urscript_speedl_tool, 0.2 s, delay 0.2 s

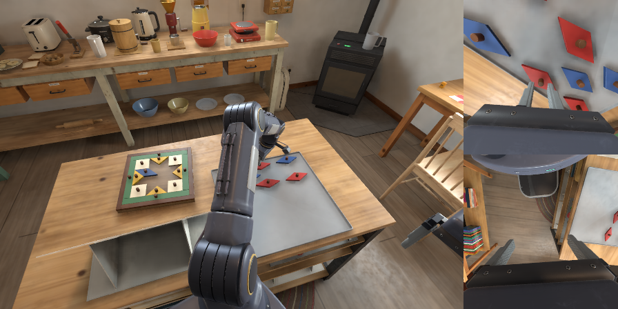R 356 404 112, 0 100 0, -47 0 88, 110. L 132 754 689, -13 99 10, -63 0 -78, 27. Base. Head 62 46. Camera 802, 0 72 69, 100 0 0

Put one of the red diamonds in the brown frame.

speedl(in_tool([0.000, 0.000, 0.000, 0.00, 0.00, 0.00]), a=5) # right
rq_move(0) # right
speedl(in_tool([0.002, 0.001, 0.016, 0.00, 0.00, 0.00]), a=5) # left
rq_move(193) # left
set_base([0.000, 0.000, 0.00])
set_head([0.00, 0.00])
